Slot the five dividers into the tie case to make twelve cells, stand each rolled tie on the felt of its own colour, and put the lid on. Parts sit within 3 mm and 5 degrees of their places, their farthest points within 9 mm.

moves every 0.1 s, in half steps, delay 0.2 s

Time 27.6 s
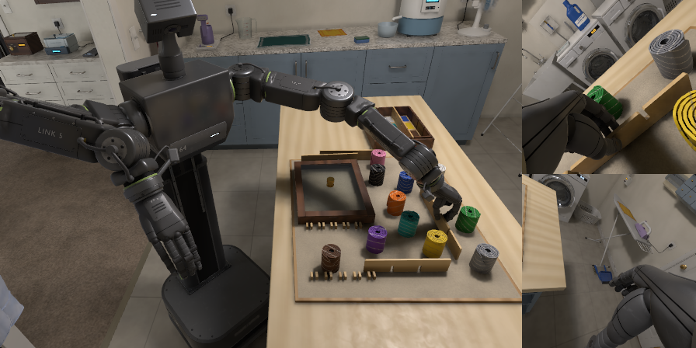C536 R457612350500600500565500424080t513490603i518589604m503590605r489590602l476588586e369553385 L614668420500600500400500503005t512469605i520452606m505452606r492466555l483467550e548606481

Lt501495498i499504498m500501498
Lt501490497i498505498m500502498r500500499l500500499
Lt502486494i498506497m500504497r500500497l500500498
Lt502486495i498507497m500505498
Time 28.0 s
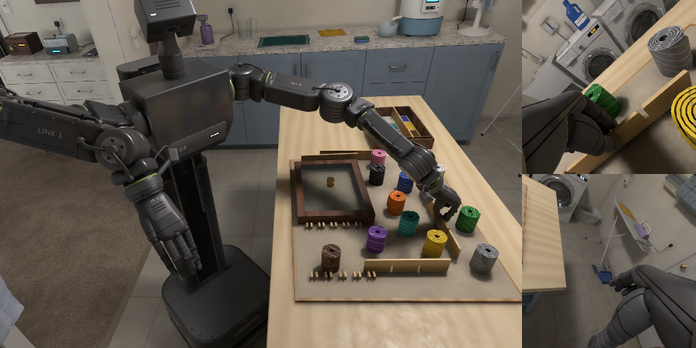C536 R457612350500600500565500424080t513490603i518589604m503590605r489590602l476588586e369553385 L614669420500600500400500503002t512468605i521455606m505454605r492466555l482467550e548606481

Ll501500498
L499500501i498508497r500500498l501500498
L499492501r500500498
L499480501
L499454501r500500498l500500498
